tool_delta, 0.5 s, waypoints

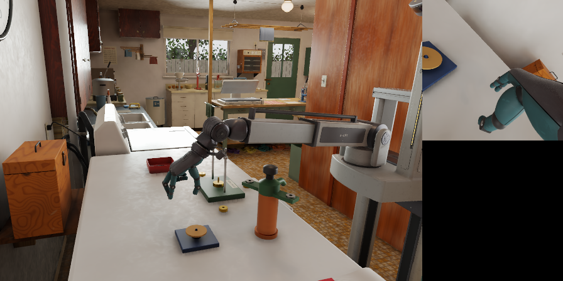R -85 405 897, -2 100 8, -94 1 -33, 67, tips 15 6 122, 24 88 123, 6 88 123, -8 31 78, -18 32 70. Base. Camera 1414, 0 25 97, 100 -2 0

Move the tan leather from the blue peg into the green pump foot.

R669503491496500464501t500500500i500500500m500500500r500500500l500500501 B500500500
